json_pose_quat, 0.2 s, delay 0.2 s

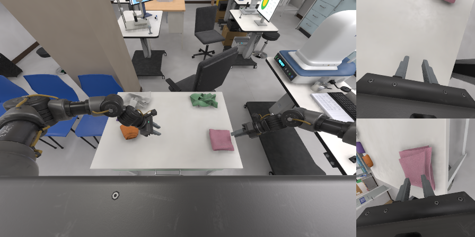R 419 -343 884, 3 65 -76, 3 -76 -65, 29. L 431 115 919, 8 -51 -86, -99 -16 0, 34. Base. Camera 120 0 1543, 53 0 -85, 0 -100 0
{"right": {"position": [0.419, -0.343, 0.884], "rotation": [0.346, -0.938, -0.008, -0.021], "gripper": 0.029}, "left": {"position": [0.431, 0.115, 0.919], "rotation": [0.174, 0.733, -0.626, 0.201], "gripper": 0.034}, "base": [0.000, 0.000, 0.000]}

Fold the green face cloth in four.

{"right": {"position": [0.453, -0.357, 0.896], "rotation": [0.347, -0.933, -0.053, -0.081]}}
